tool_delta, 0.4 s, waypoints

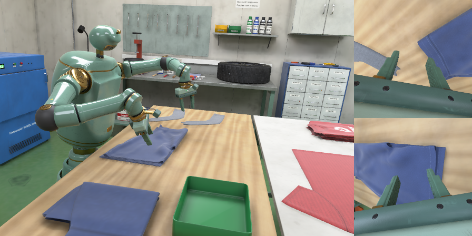R -96 411 1103, 33 85 42, 4 43 -90, 54. L 80 374 1510, 18 98 9, -87 20 -45, 54. Base. Camera 525, 1 28 96, 100 -5 0

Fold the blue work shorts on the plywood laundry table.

R519354543512489500500 L500500500 B500500500
